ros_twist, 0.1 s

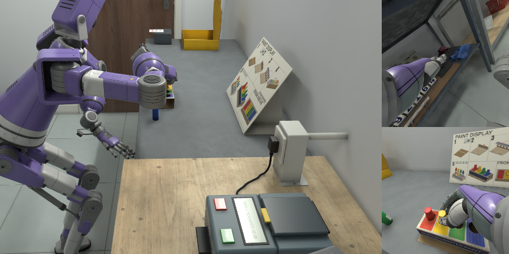R 496 47 935, 8 61 -79, 99 -17 -3, 15, tips 15 31 125, 24 61 126, 7 59 125, -10 43 56. L 245 53 554, 15 -15 -98, -71 67 -22, 29, tips 56 -104 74, 27 -143 97, 4 -153 102, -18 -145 98. Base. Camera 127 -1516 1566, 26 84 -47, 96 -28 3

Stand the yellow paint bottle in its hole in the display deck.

right_twist: {linear: {x: 0.000, y: 0.000, z: 0.000}, angular: {x: 0.00, y: 0.00, z: 0.00}}
right_gripper: {position: 0.018}
right_thumb: {thumb_x: 0.000, thumb_y: -0.017, thumb_z: 0.000}
right_index: {index_x: 0.001, index_y: 0.016, index_z: -0.001}
right_middle: {middle_x: 0.000, middle_y: 0.000, middle_z: 0.000}
right_ring: {ring_x: 0.000, ring_y: 0.000, ring_z: 0.000}
left_twist: {linear: {x: 0.000, y: 0.000, z: 0.000}, angular: {x: 0.00, y: 0.00, z: 0.00}}
left_gripper: {position: 0.029}
left_thumb: {thumb_x: 0.000, thumb_y: 0.000, thumb_z: 0.000}
left_index: {index_x: 0.000, index_y: 0.000, index_z: 0.000}
left_middle: {middle_x: 0.000, middle_y: 0.000, middle_z: 0.000}
left_ring: {ring_x: 0.000, ring_y: 0.000, ring_z: 0.000}
cmd_vel: {linear: {x: 0.000, y: 0.000}, angular: {z: 0.00}}
